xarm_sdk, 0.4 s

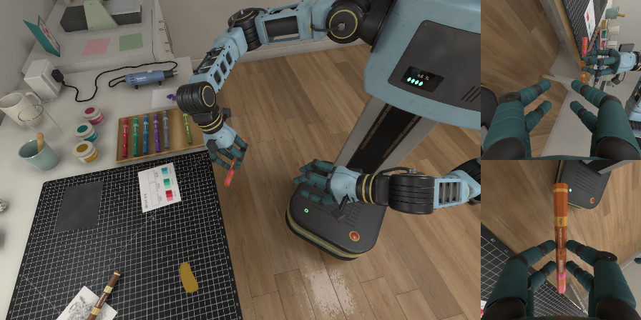R 387 -366 821, -6 36 -93, -28 89 37, 14, tips 19 -15 131, 19 15 131, -19 15 131, -19 -15 131. L 364 -163 855, 0 -82 -57, 0 -57 82, 29, tips 19 23 131, 19 -23 131, -19 -23 131, -19 23 131. Camera 691 -136 1378, -47 -32 -82, -54 84 -2
right.set_servo_cartesian([387.3, -366.1, 820.5, 158.5, 2.8, -163.7])
right.set_gripper_position(103)
right.move_thumb(18.6, -14.6, 130.8)
right.move_index(18.6, 15.2, 130.8)
right.move_middle(-18.6, 15.0, 130.8)
right.move_ring(-18.6, -14.6, 130.9)
left.set_servo_cartesian([364.1, -162.9, 854.8, 125.0, 0.0, -0.2])
left.set_gripper_position(221)
left.move_thumb(18.6, 22.6, 131.3)
left.move_index(18.6, -22.6, 131.1)
left.move_middle(-18.6, -22.6, 131.1)
left.move_ring(-18.6, 22.6, 131.1)

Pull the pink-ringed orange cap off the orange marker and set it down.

right.set_servo_cartesian([419.1, -247.0, 826.8, 147.6, 1.0, -176.5])
right.set_gripper_position(0)
right.move_thumb(18.6, -13.1, 130.3)
right.move_index(18.6, 11.8, 130.1)
right.move_middle(-18.6, 12.5, 130.1)
right.move_ring(-18.6, -11.8, 130.9)
left.set_servo_cartesian([364.1, -163.0, 854.8, 125.0, 0.0, -0.2])
left.move_thumb(18.6, 22.8, 131.3)
left.move_index(18.6, -22.5, 131.5)
left.move_middle(-18.6, -22.5, 131.5)
left.move_ring(-18.6, 22.6, 131.0)
